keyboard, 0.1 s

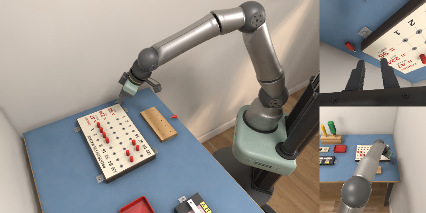R -133 596 658, -50 86 8, -16 0 -99, 26. Base. Camera 1499, 2 70 72, 100 -3 0

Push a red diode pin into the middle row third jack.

> a2 f7 w16 q5 j5
